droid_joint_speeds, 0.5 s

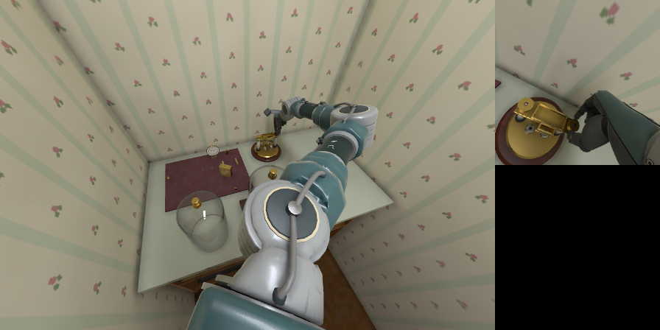R joints 99 116 -119 61 87 -35 16, 140 -826 141, -1 2 -100, 43 -90 -2, 14, tips 15 25 125, 15 65 125, 7 44 69, -10 42 62, -22 41 56. Torso joints 819. Base. Head -73 49. Camera 73 -82 698, 20 -63 -75, -95 -30 0

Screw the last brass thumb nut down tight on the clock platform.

[0.00, 0.00, 0.00, 0.00, 0.00, 0.00, 0.00, 0.99, -0.022, 0.025, -0.002, 0.023, -0.024, -0.003, 0.000, 0.000, 0.000, 0.000, 0.000, 0.000, 0.000, 0.000, 0.000, 0.000, 0.000, 0.000, 0.000, 0.00, 0.00]
